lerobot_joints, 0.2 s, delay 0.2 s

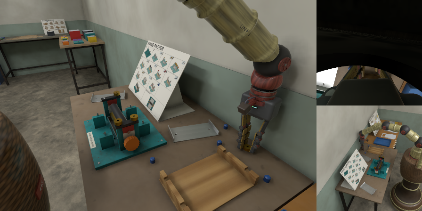R joints 5 62 19 45 0 53 -20, 818 -65 26, 0 0 -100, 27 -96 0, 23. Torso joints 272. Base. Camera 388 -384 433, 30 82 -49, 93 -36 -3
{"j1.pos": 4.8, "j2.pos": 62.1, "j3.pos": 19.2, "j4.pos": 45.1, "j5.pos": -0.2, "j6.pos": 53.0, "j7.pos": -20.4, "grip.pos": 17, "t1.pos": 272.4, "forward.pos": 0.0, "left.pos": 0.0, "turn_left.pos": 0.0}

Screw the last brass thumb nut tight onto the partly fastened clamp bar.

{"j1.pos": 4.1, "j2.pos": 56.5, "j3.pos": 20.7, "j4.pos": 49.4, "j5.pos": -0.2, "j6.pos": 52.8, "j7.pos": -26.0, "grip.pos": 11, "t1.pos": 272.5, "forward.pos": 0.0, "left.pos": 0.0, "turn_left.pos": 0.0}
